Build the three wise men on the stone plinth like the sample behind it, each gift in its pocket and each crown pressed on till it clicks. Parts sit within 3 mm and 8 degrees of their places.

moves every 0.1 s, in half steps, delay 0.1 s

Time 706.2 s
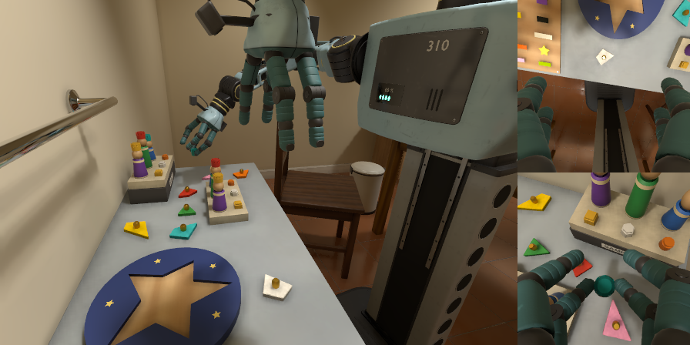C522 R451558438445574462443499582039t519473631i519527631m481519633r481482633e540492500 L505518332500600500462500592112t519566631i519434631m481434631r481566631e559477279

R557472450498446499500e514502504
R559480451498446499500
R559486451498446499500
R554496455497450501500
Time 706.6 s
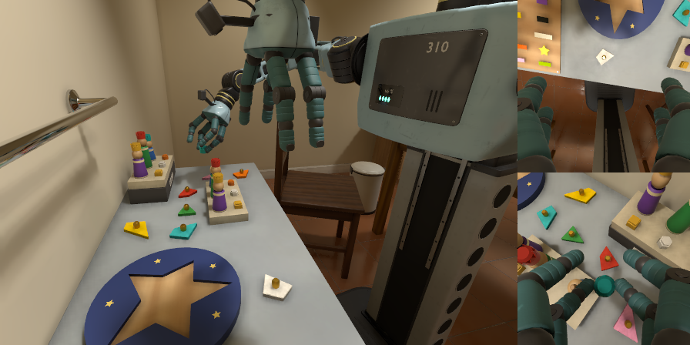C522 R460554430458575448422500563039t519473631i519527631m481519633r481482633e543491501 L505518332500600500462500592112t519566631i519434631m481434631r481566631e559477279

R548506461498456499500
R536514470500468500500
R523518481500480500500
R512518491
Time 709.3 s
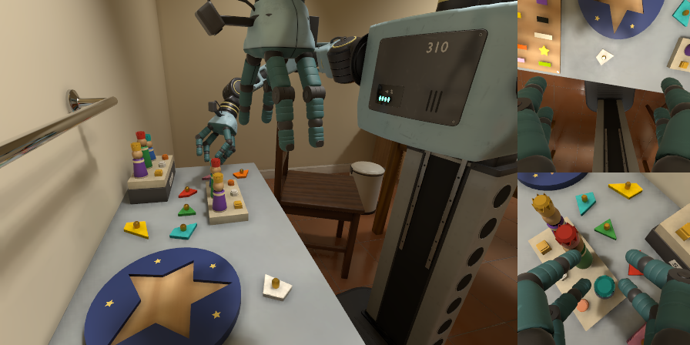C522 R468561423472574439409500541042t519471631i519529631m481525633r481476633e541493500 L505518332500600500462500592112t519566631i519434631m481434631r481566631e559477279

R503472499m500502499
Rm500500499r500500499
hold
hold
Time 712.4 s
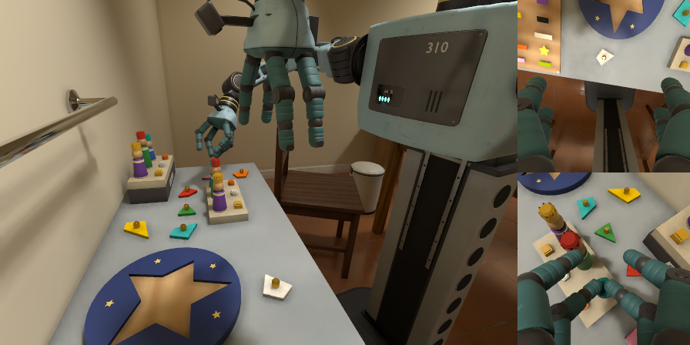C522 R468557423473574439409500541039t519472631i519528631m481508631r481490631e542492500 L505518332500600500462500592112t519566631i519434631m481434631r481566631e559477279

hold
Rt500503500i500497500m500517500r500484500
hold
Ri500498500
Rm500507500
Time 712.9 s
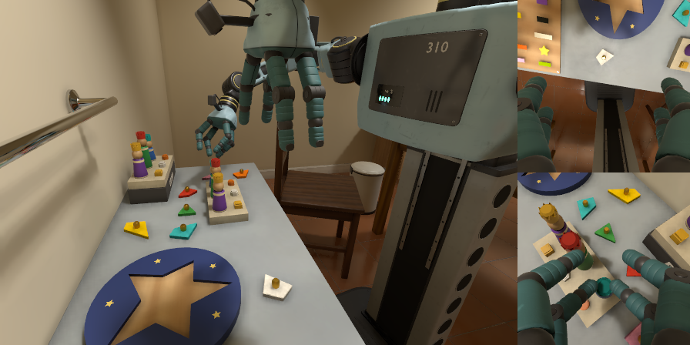C522 R468557423473574439409500541035t519474631i519526631m481518631r481482631e542492500 L505518332500600500462500592112t519566631i519434631m481434631r481566631e559477279

hold
hold
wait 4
R503506499
R503522499
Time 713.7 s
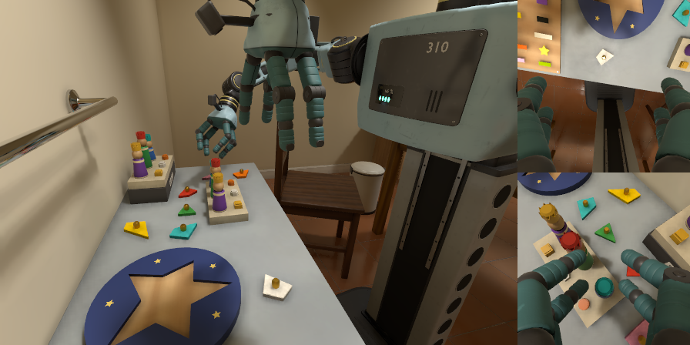C522 R468557423472574439409500541034t519475631i519525631m481525631r481475631e542492500 L505518332500600500462500592112t519566631i519434631m481434631r481566631e559477279

R503532499
R503536499
R501528498
hold
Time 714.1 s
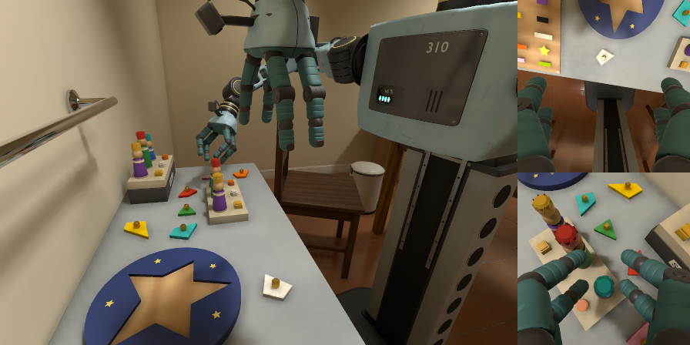C522 R468562423473574439409500541034t519475631i519525631m481525631r481475631e541493500 L505518332500600500462500592112t519566631i519434631m481434631r481566631e559477279

R503506499
hold
hold
Rm500497501r500503501
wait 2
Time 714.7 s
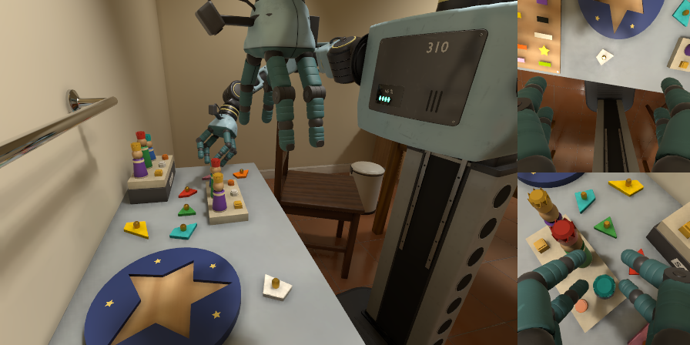C522 R468563423472574439409500541034t519475631i519525631m481524631r481475631e540493500 L505518332500600500462500592112t519566631i519434631m481434631r481566631e559477279

Rm500497501r500503501
hold
Rm500497501r500503501
Rm500497500r500503500
Rm500496500r500504500
Rm500496500r500504500
Rm500496500r500504500
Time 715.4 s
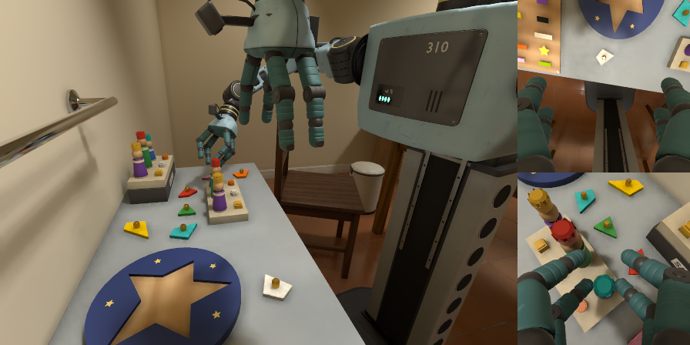C522 R468563423472574439409500541034t519475631i519525631m481519633r481481633e540493500 L505518332500600500462500592112t519566631i519434631m481434631r481566631e559477279

Rm500495499r500505499
hold
hold
R503494499
R503488499
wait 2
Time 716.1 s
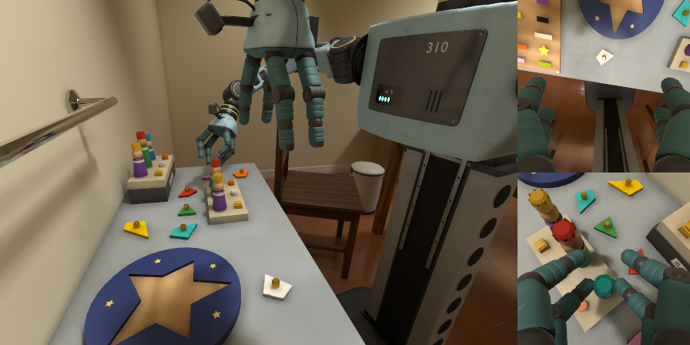C522 R468563423473574439409500541034t519475631i519525631m481519633r481482633e540493500 L505518332500600500462500592112t519566631i519434631m481434631r481566631e559477279

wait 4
Rm500498499r500502499
Rm500501500r500501500
Rt500498500i500502500m500502500r500498500
Rt500495500i500505500m500504500r500495500
Rt500498500i500502500m500504500
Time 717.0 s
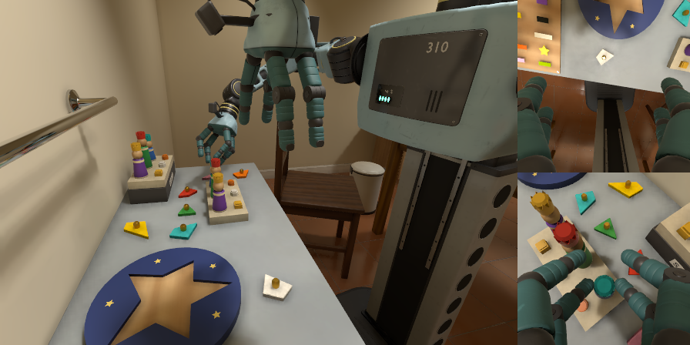C522 R468562423472574439409500541034t519475631i519525631m481520633r481481633e540493500 L505518332500600500462500592112t519566631i519434631m481434631r481566631e559477279

Rt500501500i500499500m500508499r500492499
Rt500502500m500506498
Rm500503498r500496498
Rr500499499
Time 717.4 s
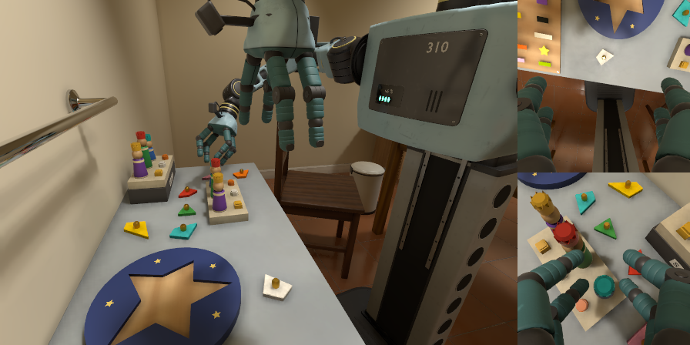C522 R468562423472574439409500541037t519473631i519527631m481526633r481474633e540493500 L505518332500600500462500592112t519566631i519434631m481434631r481566631e559477279

Rm500499499r500501499
R501484498
R501458498
R502428508
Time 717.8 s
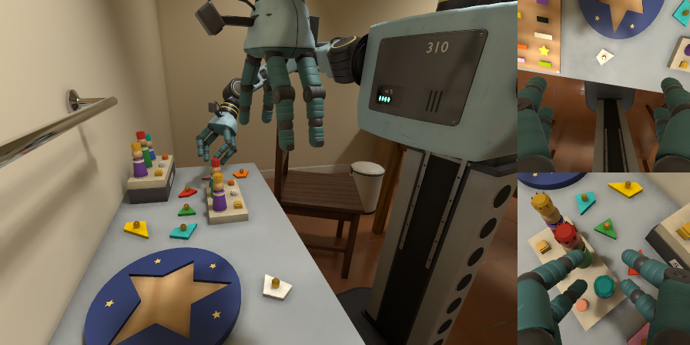C522 R468561423473574439409500541036t519474631i519526631m481526631r481473631e541493500 L505518332500600500462500592112t519566631i519434631m481434631r481566631e559477279

R503400523
R506394545e553486513
R509404568e558488511
R510428578e555494509
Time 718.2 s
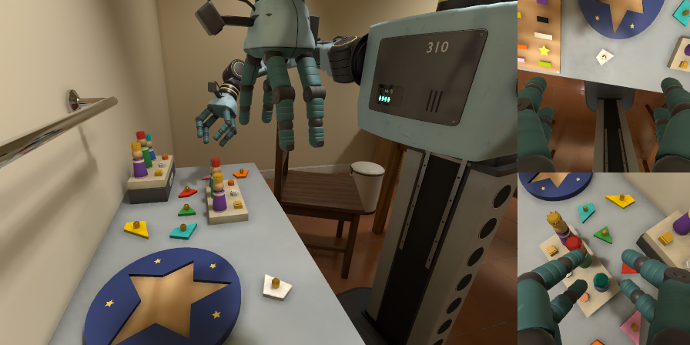C522 R468547428472574439409500541036t519474631i519526631m481526631r481474631e546490501 L505518332500600500462500592112t519566631i519434631m481434631r481566631e559477279

R508454577
R505476559
hold
hold
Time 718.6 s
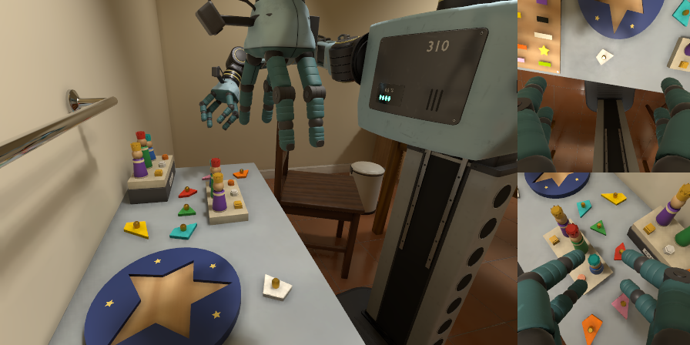C522 R469539439472574439409500541036t519474631i519526631m481526631r481474631e554489502 L505518332500600500462500592112t519566631i519434631m481434631r481566631e559477279

R502498504
hold
hold
hold
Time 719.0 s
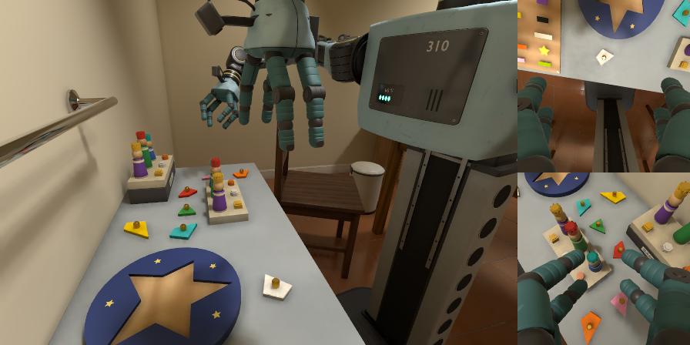C522 R469539440473574439409500541036t519474631i519526631m481526631r481474631e555489502 L505518332500600500462500592112t519566631i519434631m481434631r481566631e559477279

hold
R503498499
hold
hold
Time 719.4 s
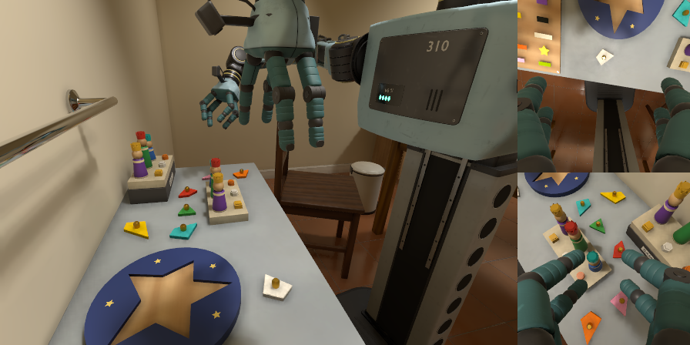C522 R469539440473574439409500541036t519474631i519526631m481526631r481474631e555489502 L505518332500600500462500592112t519566631i519434631m481434631r481566631e559477279

done
